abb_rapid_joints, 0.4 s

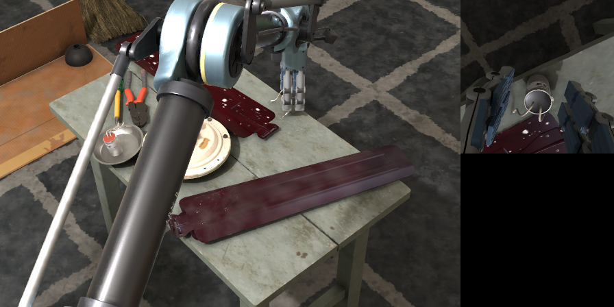R joints -76 67 121 -1 90 70, 484 908 528, 0 0 -100, 10 -99 0, 60. Camera 506 -399 1643, -9 70 -71, 100 9 -4
MoveAbsJ [-75.9,66.7,121.4,-0.9,89.5,69.9], vmax, fine, tool0;
g_MoveTo 60.0;

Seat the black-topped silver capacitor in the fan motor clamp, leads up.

MoveAbsJ [-75.8,66.8,121.4,-0.8,89.6,69.8], vmax, fine, tool0;
g_MoveTo 14.4;
